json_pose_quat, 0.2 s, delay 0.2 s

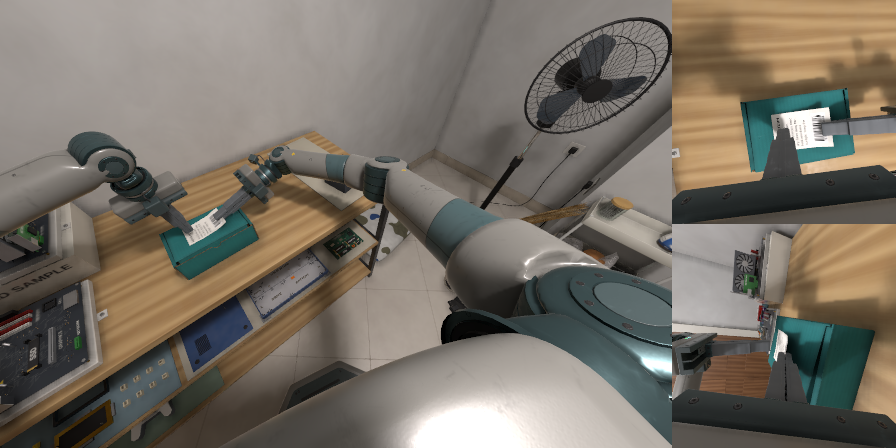R 675 109 102, -27 90 -34, 10 -33 -94, 0. L 651 193 119, 16 -6 -99, 29 -95 11, 0. Base. Head -24 50. Camera 127 -30 607, 58 -26 -77, -40 -92 0
{"right": {"position": [0.675, 0.109, 0.102], "rotation": [0.567, -0.811, -0.119, 0.082], "gripper": 0.000}, "left": {"position": [0.651, 0.193, 0.119], "rotation": [0.042, 0.985, 0.151, 0.075], "gripper": 0.000}, "base": [0.000, 0.000, 0.000], "head": [-0.415, 0.877]}

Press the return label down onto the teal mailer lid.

{"left": {"position": [0.650, 0.193, 0.089], "rotation": [0.038, 0.985, 0.153, 0.074]}}
